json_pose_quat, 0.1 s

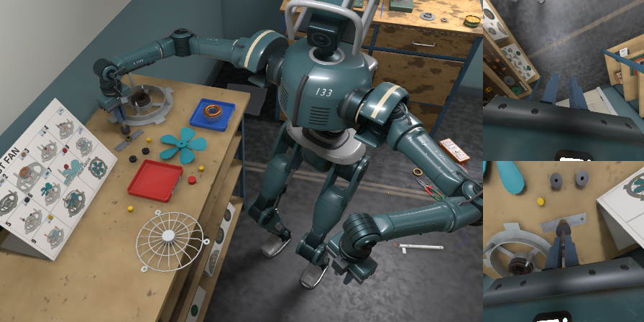R 429 -564 118, 0 0 -100, 99 10 0, 7. L 429 366 149, 0 0 -100, 20 98 0, 20. Base. Camera 903 476 1065, -48 -45 -75, -67 74 -2
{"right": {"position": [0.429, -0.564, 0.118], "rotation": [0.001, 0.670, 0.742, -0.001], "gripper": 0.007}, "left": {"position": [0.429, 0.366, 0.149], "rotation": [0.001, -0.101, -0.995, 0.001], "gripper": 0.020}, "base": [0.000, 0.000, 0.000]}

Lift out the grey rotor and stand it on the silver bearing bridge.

{"right": {"position": [0.429, -0.563, 0.112], "rotation": [0.001, 0.670, 0.742, 0.000], "gripper": 0.000}}
